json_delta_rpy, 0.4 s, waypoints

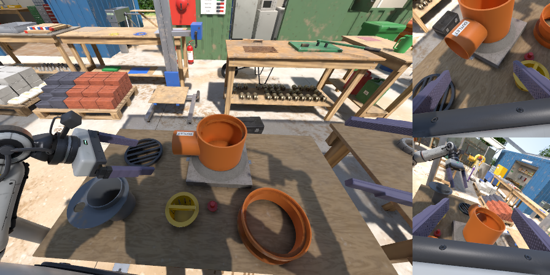R 385 -259 380, 26 96 -8, 91 -22 34, 128. L 411 260 234, 51 -51 -69, -70 -71 0, 128. Base. Camera 150 11 612, 70 10 -71, 14 -99 0

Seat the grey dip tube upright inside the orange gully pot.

{"right": {"position": {"x": -1.9, "y": 47.6, "z": -27.5}, "rotation": {"roll": -7.0, "pitch": 3.8, "yaw": -0.8}, "grip": 0.72}, "left": {"position": {"x": -31.0, "y": 42.8, "z": -4.4}, "rotation": {"roll": 2.5, "pitch": 2.2, "yaw": -1.5}}}
